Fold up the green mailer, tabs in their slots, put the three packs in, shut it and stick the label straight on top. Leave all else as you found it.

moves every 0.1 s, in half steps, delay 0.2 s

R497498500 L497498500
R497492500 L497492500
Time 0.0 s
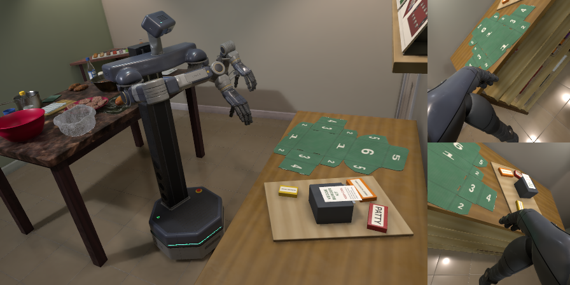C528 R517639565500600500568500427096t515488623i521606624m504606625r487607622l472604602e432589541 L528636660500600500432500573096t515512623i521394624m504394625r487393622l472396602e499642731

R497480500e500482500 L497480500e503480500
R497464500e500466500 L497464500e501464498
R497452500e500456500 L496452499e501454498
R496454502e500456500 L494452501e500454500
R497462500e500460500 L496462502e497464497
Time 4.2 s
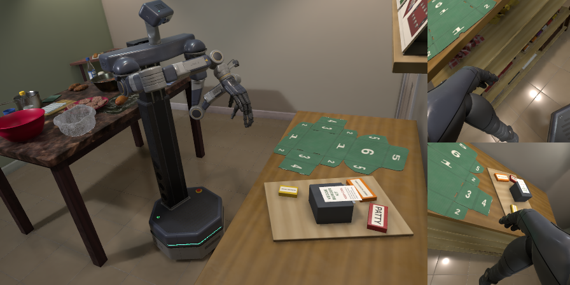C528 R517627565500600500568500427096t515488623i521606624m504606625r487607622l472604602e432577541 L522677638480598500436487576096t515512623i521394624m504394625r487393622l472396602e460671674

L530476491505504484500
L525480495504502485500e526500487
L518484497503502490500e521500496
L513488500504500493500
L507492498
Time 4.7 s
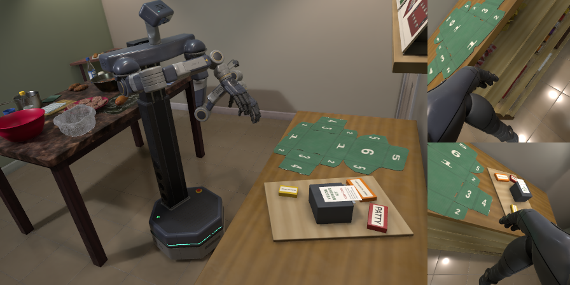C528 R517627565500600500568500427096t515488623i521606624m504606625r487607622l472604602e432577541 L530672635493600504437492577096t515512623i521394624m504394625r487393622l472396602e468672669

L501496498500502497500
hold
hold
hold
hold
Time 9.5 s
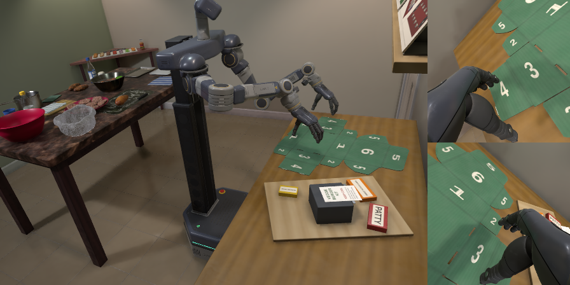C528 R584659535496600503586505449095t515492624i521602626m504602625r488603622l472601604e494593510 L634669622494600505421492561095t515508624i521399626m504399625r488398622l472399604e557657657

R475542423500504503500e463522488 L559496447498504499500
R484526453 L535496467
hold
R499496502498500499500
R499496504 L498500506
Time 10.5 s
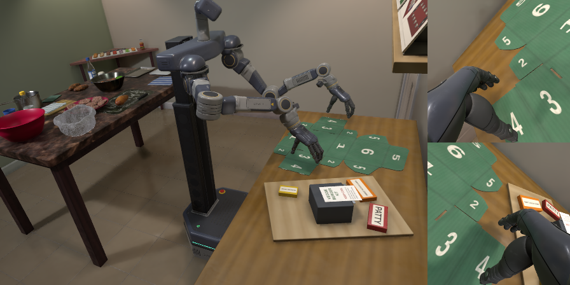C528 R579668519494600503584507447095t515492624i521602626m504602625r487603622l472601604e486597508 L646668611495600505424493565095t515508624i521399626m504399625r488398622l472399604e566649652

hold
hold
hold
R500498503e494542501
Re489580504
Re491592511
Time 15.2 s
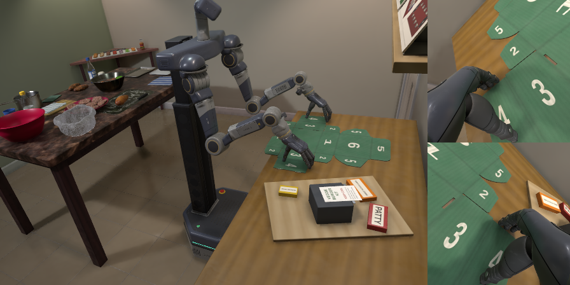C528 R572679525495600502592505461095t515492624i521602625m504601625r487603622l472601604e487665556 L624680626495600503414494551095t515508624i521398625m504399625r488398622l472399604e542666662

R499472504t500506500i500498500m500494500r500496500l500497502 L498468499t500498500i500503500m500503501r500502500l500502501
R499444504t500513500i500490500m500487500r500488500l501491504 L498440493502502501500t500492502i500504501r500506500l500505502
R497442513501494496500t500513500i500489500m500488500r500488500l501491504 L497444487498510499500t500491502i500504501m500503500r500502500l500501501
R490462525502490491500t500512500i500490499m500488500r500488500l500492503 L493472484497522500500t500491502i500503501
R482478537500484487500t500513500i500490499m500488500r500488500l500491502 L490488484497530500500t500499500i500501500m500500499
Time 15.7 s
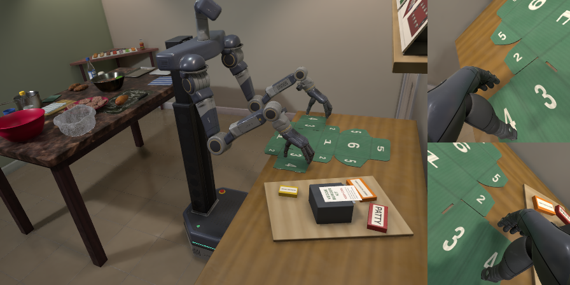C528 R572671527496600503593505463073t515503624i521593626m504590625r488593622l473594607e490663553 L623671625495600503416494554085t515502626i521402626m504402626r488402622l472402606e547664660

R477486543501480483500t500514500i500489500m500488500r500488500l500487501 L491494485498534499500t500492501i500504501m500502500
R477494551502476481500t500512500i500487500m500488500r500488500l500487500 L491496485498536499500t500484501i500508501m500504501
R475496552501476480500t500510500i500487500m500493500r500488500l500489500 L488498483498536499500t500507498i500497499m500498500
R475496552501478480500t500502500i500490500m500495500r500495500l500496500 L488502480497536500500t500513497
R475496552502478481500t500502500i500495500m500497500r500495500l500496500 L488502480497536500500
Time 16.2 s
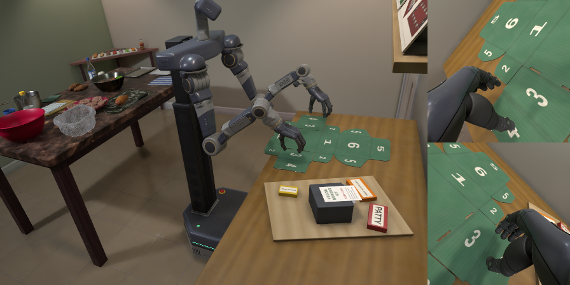C528 R567668539511599504598490481038t515521624i521575625m504573625r488575622l472576609e481668562 L621669620497600503437496577068t515490627i521408627m504405626r488400622l472400605e550662660

R475496552502476481500t500499500i500501500m499500500l500497500 L488502480498536499500
R475496552500476482500t501510498i500496499m500497499 L487502479498536499500
R475498552500478482500t500502500i500498500m500499500 L487502479497536500500
R475498552502478481500t500509498i500495499m500497499 L488500480496536499500
R475496552502476481500t501519495i500489498m500494499 L488502480497536497500
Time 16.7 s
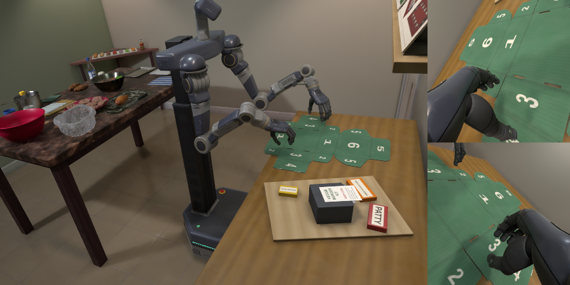C528 R562667553527596508596473501027t516527623i521569625m504569625r488570622l472572609e470671577 L618670614498600502467497594090t515506624i521401626m504401625r488400622l472400605e554660660

R475496552501476480500t500498501i500501501m500500501 L490502481498536499500
R475498552502476481500i500504501m500502501 L490502481497536500500
R477498551502478481500t499487503 L490502484497536500500
R475498549501478480500 L490502484498536499500
R475498549501476480500 L491502485498536499500
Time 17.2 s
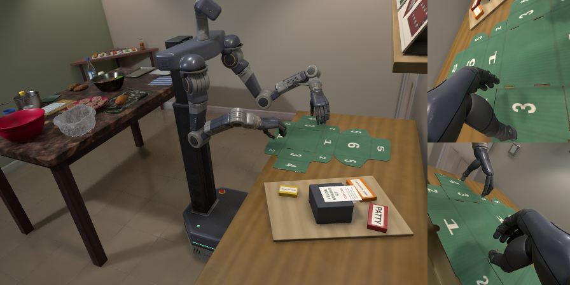C528 R556666567541589517587456521027t515526624i521568625m504569625r488570622l472572609e462670592 L616671608499600500501500600090t515506624i521401626m504401625r488400622l472400605e558657658

R478500549502476481500 L490502487497534500500
R481506549501478483500 L490504484497530500500
R484518549500484487500 L484516472498520499500
R488532547501490493500 L480526461
R493546543 L484530469
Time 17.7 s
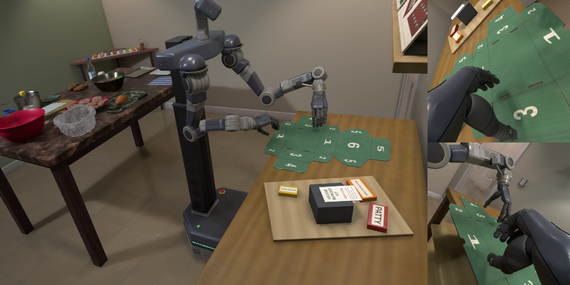C528 R551667581551582526573442537030t515525624i521569625m504569625r488570622l472572609e455667603 L613673603499600499529501596090t515506624i521401626m504401625r488400622l472400605e562653656

R497554539501498498500 L490530484
R503556525e477488512 L494528495
R505552512e488496498 L497524500
R503532503e495500496 L499514502
Re500502497 L499514502
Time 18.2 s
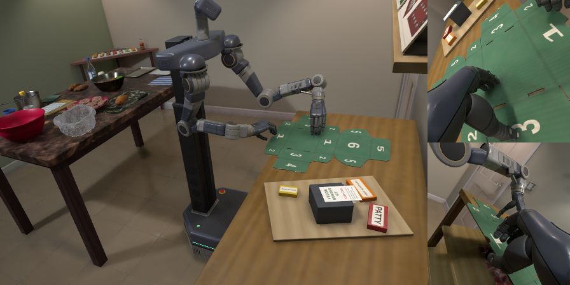C528 R551681589552581528571441538030t515525624i521569625m504569625r488570622l472572609e449663609 L611680598500600498529502596090t515506624i521401626m504401625r488400622l472400605e559655656

hold
R500500500 Lt500499501m500498501
R504502501
R532508505 Lt499498501
R559512510 Lm499498501
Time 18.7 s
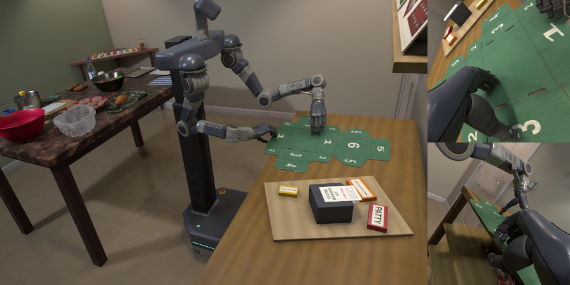C528 R553683589552581528571441538030t515524624i521569625m504569625r488570622l472572609e449663609 L611680598500600498529502596090t515506625i521401626m505402625r488400622l472400605e559655656

R552496506499504502500 Lm499497502
R530480501497510503500
R517462501497512503500
R513454500498514506500t498505499 Lt500499500m500499501
R517452496494518513500t498507499 Lt501493502i500503501m501501500
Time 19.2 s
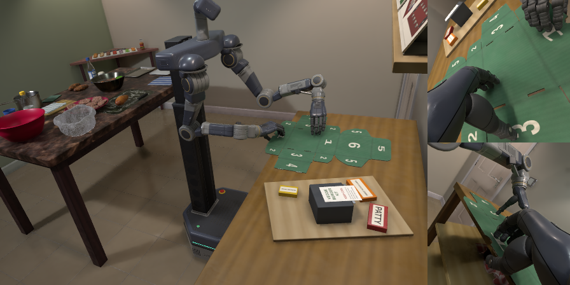C528 R562680590552582524574443535035t516519625i521569625m504569625r488570622l472572609e452666602 L611680598500600497529502596090t514506625i521401626m503401626r488400622l472400605e559655656

R524454493494524521500t498508499 Lt501486502i500507501m501504499
R530456488492528522500t499509499 L497516503t501481503i500509502m501505500
R534462487494526523500t499510499 Lt502478502i500509501m501506500
R537470486495526525500t500510499 Lt502481502i500507501m501505501
R540478483495526525500t500509499 Lt502484502i500505501
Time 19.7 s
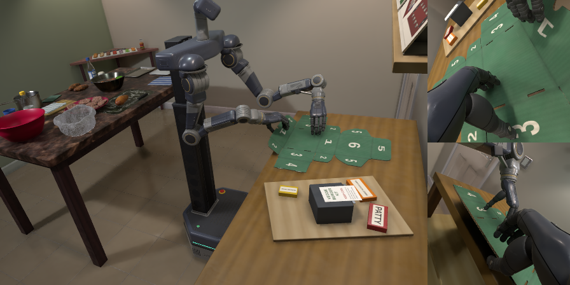C528 R569669587538592509590461518032t514522624i521569625m504569625r488570622l472572609e459670590 L611680599500600498529501596082t514502626i521406627m504404625r488400622l472400605e560655656

R543484479495526525500t501509499 Lt501490501i500503500m500500501
R546490476497526526500 Lt501495500i500500499m500499500
R553498473498526527500e609468408 Lt501498500i500498499m500498500
R558508470500526528500t501509499 Lt501500500i500497500m500497500
R563522467501524527500 Lt501501500i500497500
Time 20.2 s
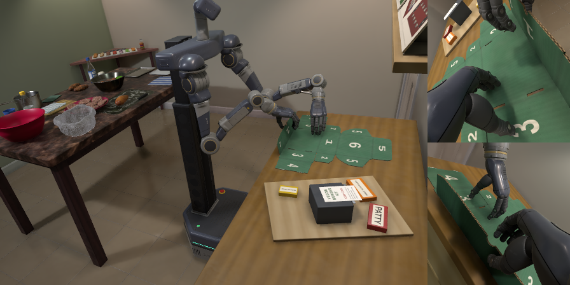C528 R580667580515599500599485497029t514525624i521569625m504569625r488570622l472572609e484668563 L611680598501600499529501596079t514500626i521406626m504406625r488400622l472400605e560655656

R563534467503522525500t501507499 Lt501502499i500497499m500496500
R541524479502514517500 Lt501502499i500498499
R515508491t501506499 Lt501503499
Li500499500
Li500499500
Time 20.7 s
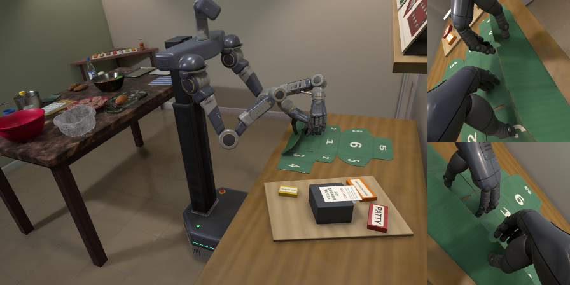C528 R589671575499600501599501484030t515524625i521569625m504569625r488570622l472572609e501660556 L611680598501600499529501596083t514501625i521403626m503404625r488400622l472400605e560655656

R503504497t500506499i500497500m500496500r500495500l500496500 Lt502503500m501497501
R509504492498498499500t500503499i500496500m500495500l500495500
R512504489500496497500i500496500m500495500r500495500l500495500
R493496496499500494500t499503499i500496500m500495500r500495500l500495500
R468490507499506492500t498504499i500496500m500495500r500495500l500494500
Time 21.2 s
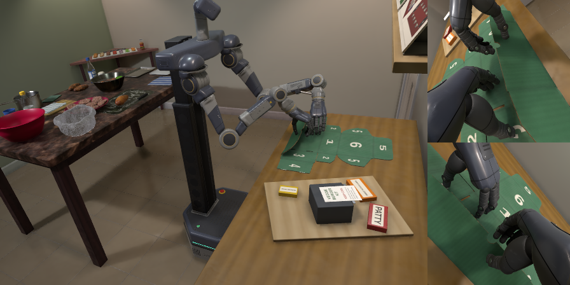C528 R591671574500600500599500486030t517520625i521565625m504565625r488565622l472567609e501660555 L611680598501600499529501596084t513502625i521402626m503404625r488400622l472400605e560655656

R462490508505510491500t498502500i500496500m500495500r500494500l500494500
R468494505512510492500t498500500i500495500m500495500r500494500l500494500
R473498501516510490500i500495500m500495500r500494500l500494500
R473500501518510491500i500495500m500495500r500494500l500494500
R473502498523512491500i500495500m500495500r500495500l501495500
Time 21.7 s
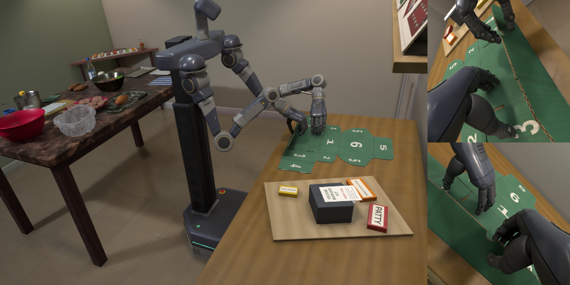C528 R583669576508599507597494478020t516523624i521559625m504557625r488556622l472558610e492665559 L611680598501600499529501596085t514502625i521402626m504404625r488400622l472400605e560655656

R475504495530514488500i500495500m500495500
R475506493534514487500i500495500
R477506494534514487500t499508499i500498499m500499499r500497500l500497500
R478506495533512488500t501521495i499493496m500497497
R483506496529510490500t503534488i499487493m501493496
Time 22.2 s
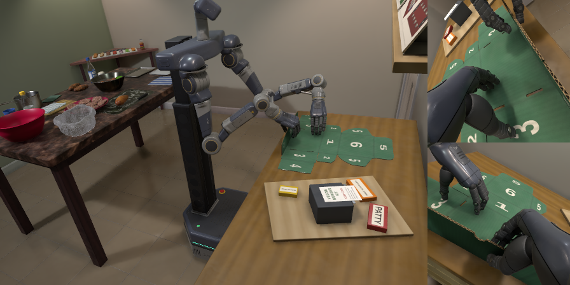C528 R577670575521592532593491464013t516524624i521552625m504551625r487551622l473553610e478670569 L611680598501600499529501596085t514502625i521402626m504404625r488400622l472400605e560655656

R487502497516508493500t504539482i499483491m501491495
R490500497t503531484i499484491
R491500498t503532483i498480490m501489495r501493496l500498500
Rt503532483i498478489m501487494
R494500498t503533483
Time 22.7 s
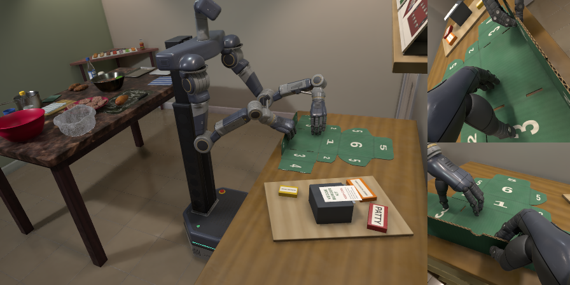C528 R574671576528586543590491458000t517537622i521548623m502549624r487549622l472550610e471671576 L612680598501600499529501596084t514502625i521402626m504403625r488400622l472400605e560655656

R494502498t503535482i498479489 L498510506
R495506496 L504482511
R495510496 L510454516
R496510499 L510454510t500502500i500499500m500499500
hold
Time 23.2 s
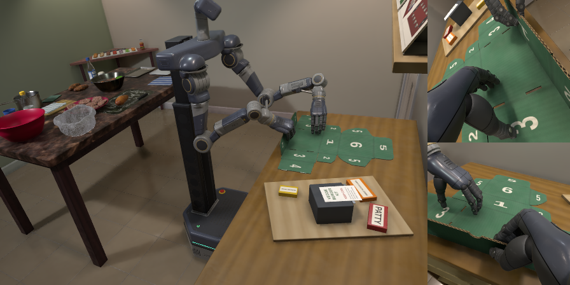C528 R574671575529586543590491458000t516535623i520546624m503547624r487548621l472549610e470671577 L613674600500600499529501596088t515504625i521402626m504401626r488400622l472400605e561653656

hold
hold
R500510497i498481489r502495498 L498484524485502506500t500497500i500504500m500504500r500504500l500501500
R503510497 L496470549470502509500t500490500i500512500m500511500r500512500l501507503
R504510495 L495466560464502512500t500490500m500511500r500512500l501506503
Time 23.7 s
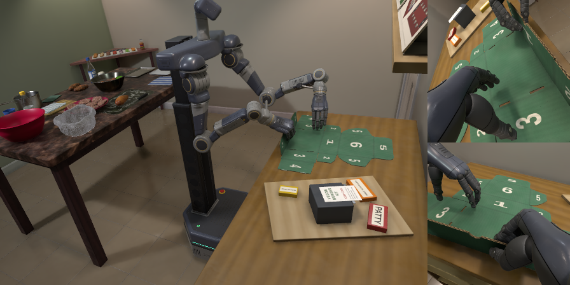C528 R574671575529585543590491458000t517535623i520546624m503547624r487548621l472549610e470671577 L613672602498600495530506595088t515505625i521402626m504401626r488401622l472401605e562653656

R504510495 L493468559464504512500t500491500i500510500m500512500r500512500l501508504
R507510495 L494470557464504512500t500491500i500510500m500511500r500506500l500511502
R507510495 L491472555464504512500t500491500i500504500m500505500r500505500l500508501e497508532
Rt503536481i498480489m502489494r500497499 L479478550467504512500i500504500m500504500r500505500l500505500e489516542
L464484548470502512500t500499500i500503500m500502500r500504500l500503500e475524547
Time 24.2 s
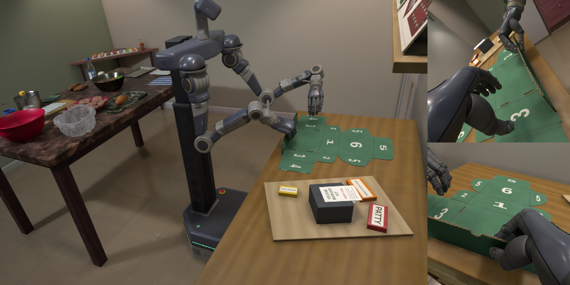C528 R576671574528586543590491458000t517536623i521547624m503547624r488547621l472549610e472671575 L611662618486590459530544585055t515488625i521418626m504418626r488417622l473415609e560656664

Ri498478488 L436494543471502513500t501486498i500512499m500507499e448538548
L417504535473500511500t500497499i500502499m500502499e426544546
L419510517478500508500t501481497i500508499m500505499e424538536
L437510495484500507500t500506500i500495500m500497500e438526522
L467512468491502505500e469512506
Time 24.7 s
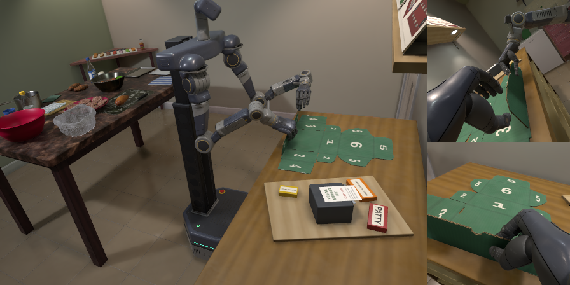C528 R576671574529586543590491458000t517536623i520548625m505547624r488547622l472549610e472671575 L593662626478576439525565572035t515475623i521427625m504424625r488420622l473418609e546666676

L499510448e501500496
L535508438
L558502436
Rt502534482i498477487m500488493 L548500423
L521498411t498499500
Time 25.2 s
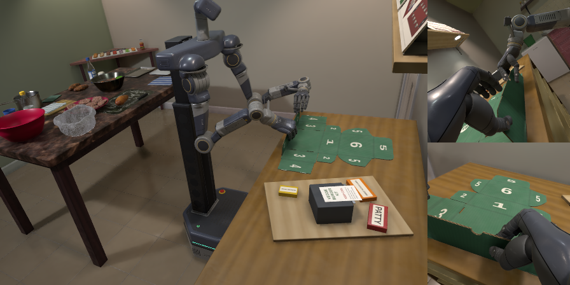C528 R576671574529586543590491458000t517537623i520548625m505547624r488547622l472549610e472671574 L597663613476574437525567570051t517487624i521421625m504421625r488420622l473418609e548665675

Rt501534482i498476486r501496498 L482498415
L453498431
Rm500492495 L438500452t498496500
L440500472
L460500488
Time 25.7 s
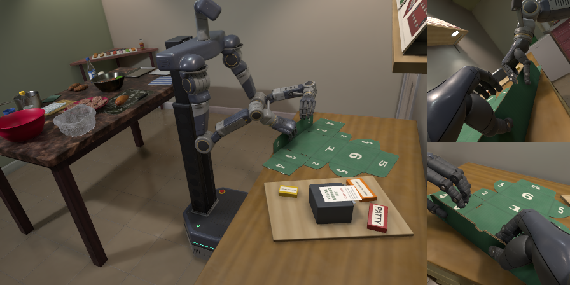C528 R576671574529586543590491457000t519536623i521548625m505545623r489542619l472549610e472671575 L591663593477574437525567570050t515486624i521421625m504420625r488420622l473418609e547665670

Lt501500500
hold
hold
hold
hold
L500500503
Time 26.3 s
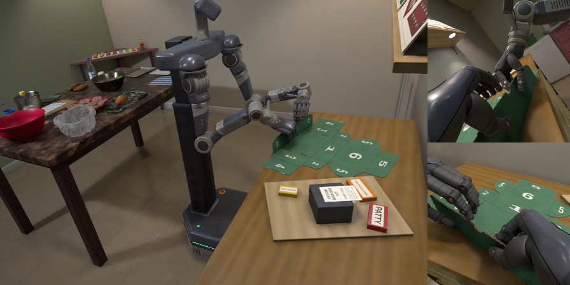C528 R576671574529586543590491457000t519536623i521548625m505545623r489542619l472549610e472671575 L588663592477574437525567570050t515486624i521421625m504420625r488420622l473418609e543667670

hold
Rt499535482
L500500500
hold
R499508504 L500500503
R500502503 L506498521500506500500
R500494503500494503500 L514498540500510500500
R499494504499486502500 L513500557500508500500
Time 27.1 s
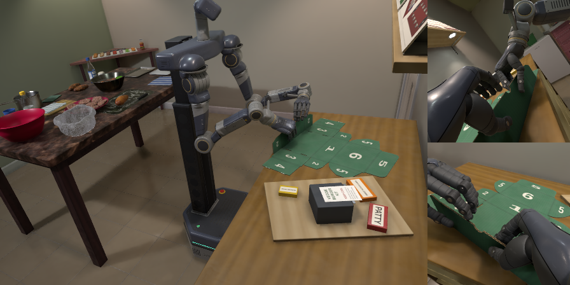C528 R576671574529586543590491457000t519535623i521548625m505545623r489542619l472549610e472671574 L588664594475574437526567569050t515486624i521421625m504420625r488420622l473418609e544666670

R496494505499480502500t498535481i498476486m500493496 L505500566
R492496506500476500500 L496498571500498500500
R491498508500474500500 L492498573501494498500
R494500508500474500500 L491500568501494498500
R496500505500476500500 L492500558500496500500
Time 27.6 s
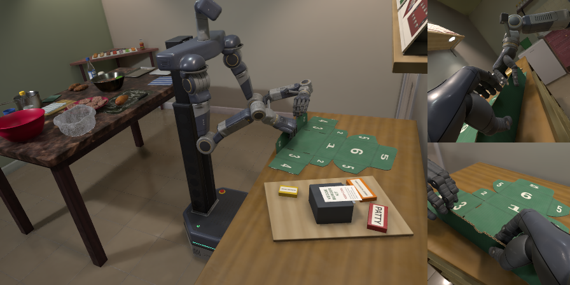C528 R575670575520586547596492474000t518535623i520548625m505545624r489542619l472549610e475671571 L590664612475574438527567569050t515486624i521421625m504420625r488420622l473418609e543667674

R497502503500484500500 L497500542
R497504503499490502500 L500498528500502500500
R497510503 L500498516
R497516503
R497518503
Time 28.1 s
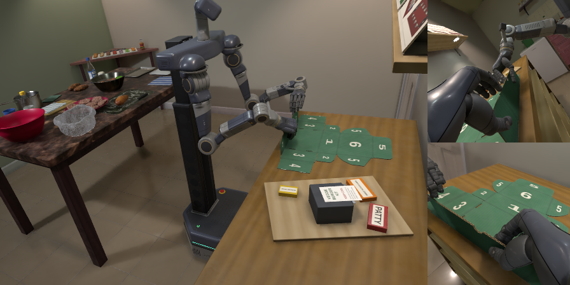C528 R574671576513586549599492487000t518535623i520548625m505545624r489542619l472549610e477670568 L590663622476574437526567569050t515486624i521421625m504420625r488420622l473418609e541668676

R499522502
R499522502
R499522502t503536480i498480489m500492495
hold
hold
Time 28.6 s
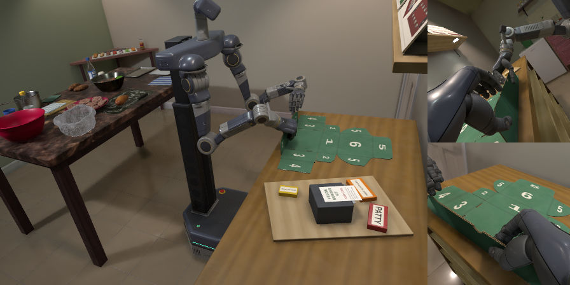C528 R574671576515586549599491487000t518535623i520548624m505545624r489542619l472549610e477670568 L589663622476574437526567569050t515486624i521421625m504420625r488420622l473418609e541667676

hold
hold
L512500489500498500500
L523500475500494500500
L530500470
L531500471
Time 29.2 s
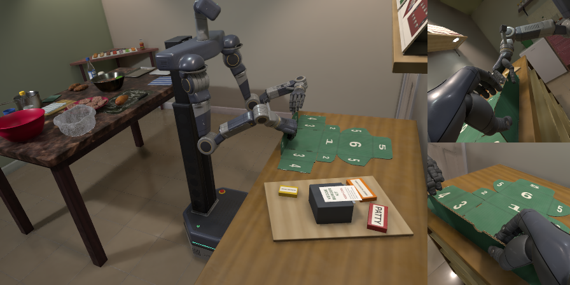C528 R574671576514586549599491487000t520536623i521548625m505545623r489542619l472549610e477670568 L592664620477574437525567570050t515486624i521421625m504420625r488420622l473418609e543667676

L528500469
L523500462t499500500
L516500456
L510500454t498500500
L504500470
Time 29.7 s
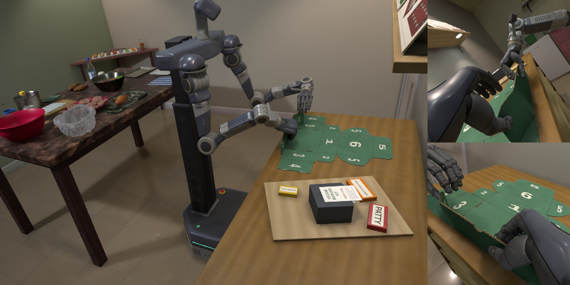C528 R574671576515586549599491487000t520536623i521548625m505545623r489542619l472549610e477670568 L599663611477574437524567570050t516486624i521421625m504420625r488420622l473418609e549664673

L502500488
hold
hold
L488500470
L477500443
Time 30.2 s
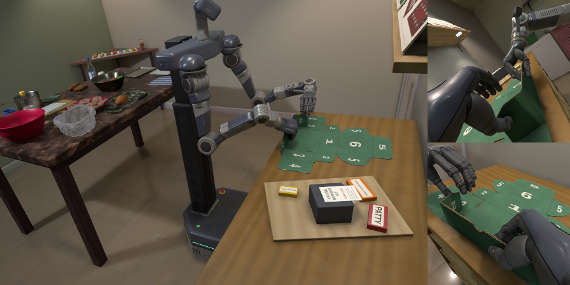C528 R574671576515586549599491487000t520536623i521548625m505545623r489542619l472549610e477670568 L600664606478574437524567570050t515486624i521421625m504420625r488420622l473418609e550664672

L463500441t499499500
L455500458
L449498471
L450498482
L468500492t501498500
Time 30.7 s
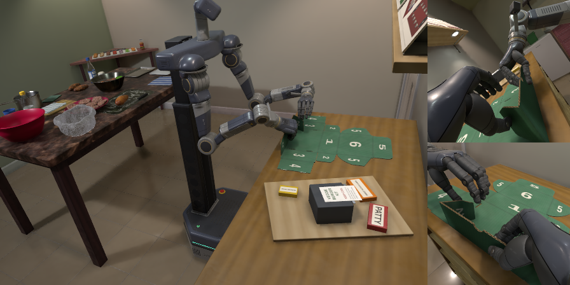C528 R574671576514586549599491487000t520536623i521548625m505545623r489542619l472549610e477670568 L590663594478574437524567570051t513487624i521421625m504420625r488420622l473418609e544666670

hold
Lt502497501
hold
hold
Lt502498500
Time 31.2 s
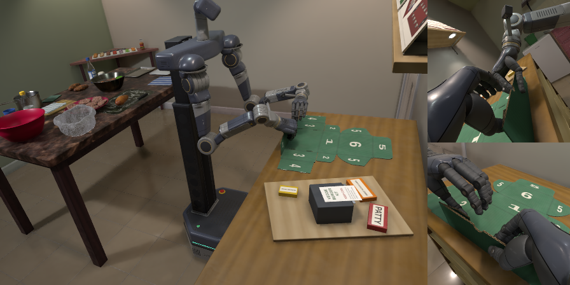C528 R574671576514586549599491487000t520536623i521548625m505545623r489542619l472549610e477670568 L586663593478574437525567570050t514485625i521421625m504420625r488420622l473418609e541667670

L506498502
L540494512503494500500
L575488522506488499500t502500499
L592486529506486499500
L595488529506486499500t500502499e558472508
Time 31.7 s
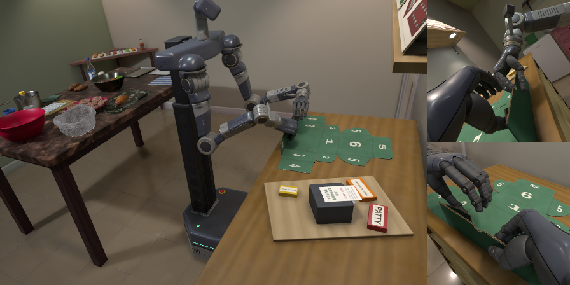C528 R574671576515586549599491487000t520536623i521548625m505545623r489542619l472549610e477670568 L592663595480575437523566571048t515484625i521421625m504420625r488420622l473418609e546665670

L594492528507484498500
R496518505 L594496528510482498500t499501500
R496508505 L595500526510480498500
R499496504 L593500525510480498500
R500482503 L586504524510482498500
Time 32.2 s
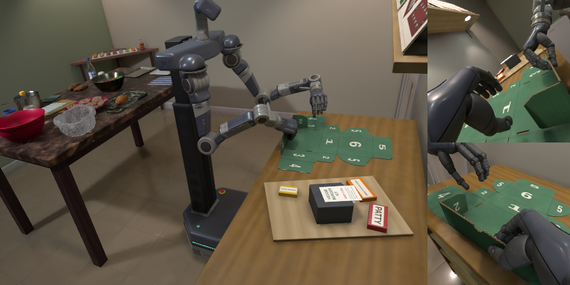C528 R574671576514586549599492487000t520536623i521548625m505545624r489542619l472549610e477670568 L621661603490580440511560579050t515486624i521421625m504420625r488420622l473418609e561657671

R497472503 L576512521510484498500
R496466502e511492478 L554538510507488498500
R496466502 L531560500
R496468499 L512562489
R494472501 L501550480
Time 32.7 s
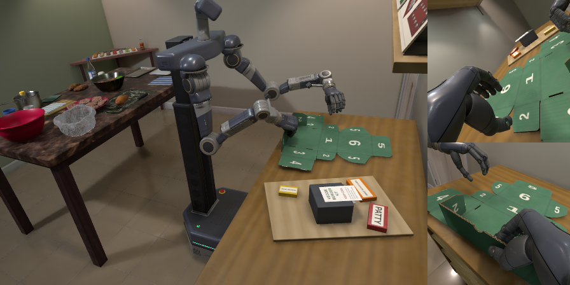C528 R574665576513586549599492487000t519536623i521548625m505545624r489542619l472549610e480669564 L639667607498584445502555584050t515486624i521421625m504420625r488420622l473418609e570649671

R497482500 L490526468
R496500502 L480504461
R493542502 L484488466504500498500
R491576505 L486482476506500499500
R496566505 L488476480506500499500
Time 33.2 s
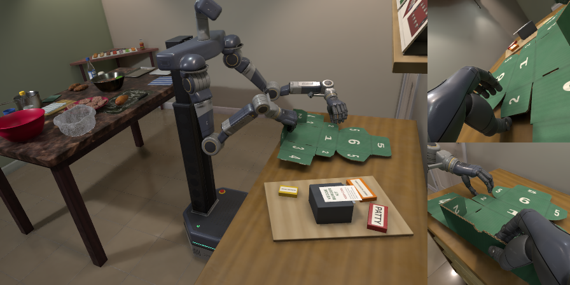C528 R574662576513586549599492487000t519536623i521549625m505544623r489542619l472549610e479669564 L638675600498584446502554584052t513488624i521421625m504420625r488420622l473418609e569650668

R503536500 L487476481507500501500t504496501
R505522497 L486472473510500500500t504496501
R509522495 L485472462513500500500
R509520495 L480476445518500500500t503497500
L473484432521500499500t503497500
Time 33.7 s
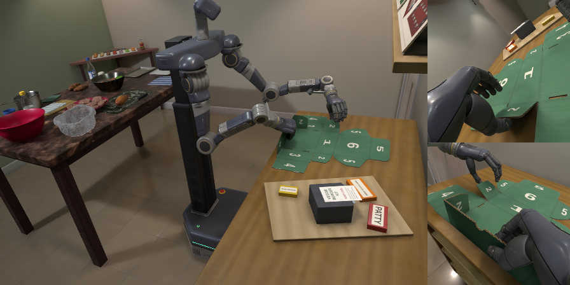C528 R574671577514586549599491487000t521536623i521548625m505543623r489542619l472549610e476670568 L634668593499589454502546589050t515486625i521421625m504420625r488420622l473418609e569649665

L470502426516498500500
R500520500 L467520429507498501500
L473536442500500500500
L481542456496500499500t500500499
L491528477
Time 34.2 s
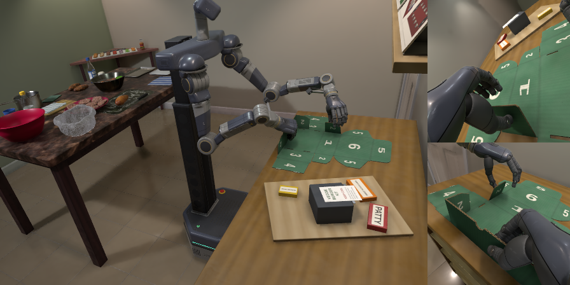C528 R574671576514586549599491487000t521536623i521548625m505543623r489542619l472549610e476670568 L627669577499593464502536593049t517484625i521421625m504420625r488420622l473418609e568648658

Lt499500499
L500500500
Lt498501500
hold
L503496505499502502500t498496500i500504500m500504500r500504500l500504500
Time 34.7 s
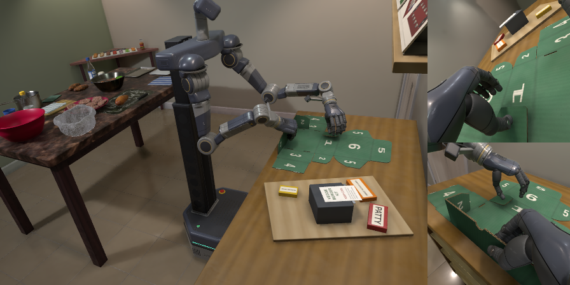C528 R574671576514586549599491487000t521536623i521548625m505543623r489542619l472549610e476670568 L625674572499593462502538593049t516484624i521421625m504420625r488420622l473418609e567649657

L513466526497506500500r500505500l500505500
L522436549496508499500t500496500i500505500m500504500r500505500
L525430564494510501500t500497500i500504500m500504500r500505500l500505500e531478528
L522444575493510502500t500497500m500504500
L516468585492506501500t500496500i500501500m500501500
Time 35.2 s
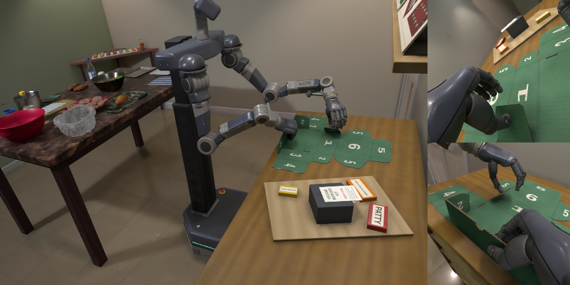C528 R574671576514586549599491487000t521536623i521548625m505543623r489542619l472549610e476670568 L629663581497591460507540591039t515480624i521427625m504425625r488426622l473424609e571646660

L510490596492504501500t501483496i500508498m500504499
R499520502 L505504605490502502500t501496500i500502500m500501500
L503508606490502502500t501485496i500509498m500505499
L502508605490502502500t499509502i500496501m500500501
L503508603490502502500m500499501
